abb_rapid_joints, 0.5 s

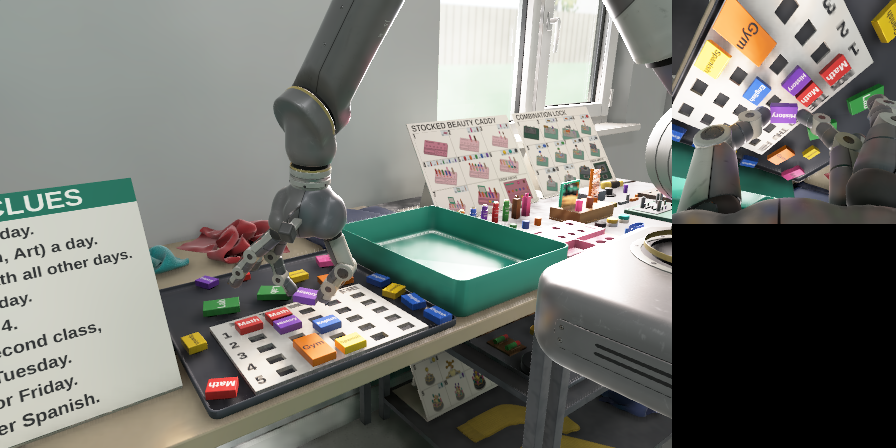R joints -48 26 -22 119 2 33 -26, 509 216 75, 16 -1 -99, 79 60 12, 34, tips 0 -30 176, 30 111 167, 0 27 178, -30 110 168. Torso joints 722. Base. Camera -83 562 387, 79 -54 -29, -57 -82 -3
MoveAbsJ [-47.5,26.3,-22.3,119.3,2.2,33.3,-26.1], vmax, fine, tool0;
g_MoveTo 34.3;
Set_thumb [0.0,-30.1,175.7];
Set_index [30.3,111.4,166.8];
Set_middle [0.0,27.4,178.3];
Set_ring [-30.3,110.3,167.7];
Set_torso [721.5];
Set_base [0.0,0.0,0.0];

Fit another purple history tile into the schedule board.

MoveAbsJ [-28.6,17.1,-1.6,133.1,3.3,22.3,-68.3], vmax, fine, tool0;
g_MoveTo 19.8;
Set_thumb [0.0,-27.7,174.9];
Set_index [30.3,111.0,167.1];
Set_middle [0.0,23.4,177.3];
Set_ring [-30.3,110.8,167.5];
Set_base [-0.1,0.0,0.0];
